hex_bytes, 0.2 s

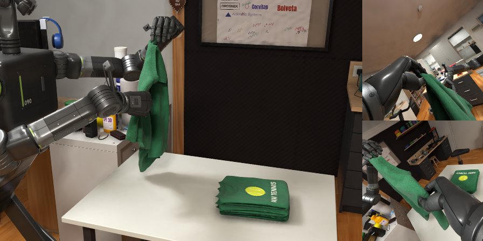R -142 360 1268, -16 35 92, 99 0 17, 0, tips 15 46 121, 19 58 126, 3 56 124, -12 52 122, -28 53 109. L -86 188 1428, -15 56 -81, 11 83 55, 0, tips 15 -46 122, 24 -58 126, 4 -55 125, -12 -50 122, -27 -51 109. Base. Camera 1531, 0 32 95, 100 0 0

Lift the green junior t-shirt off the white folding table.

85780777172D7B1833FFF8008008008008008008008008008008008008008008007D383B7DE7B077C797FFF800800800800800800800800800800800800800800800800800800
